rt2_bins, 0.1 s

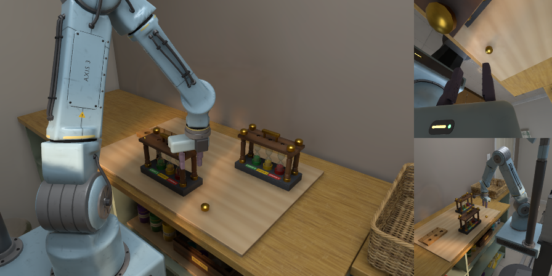R 406 -6 163, 2 6 -100, 87 -49 -1, 38. Base. Camera -135 -514 614, 67 59 -45, 65 -76 -1

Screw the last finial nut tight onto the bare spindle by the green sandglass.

0 127 126 120 129 127 165 120 128 128 128
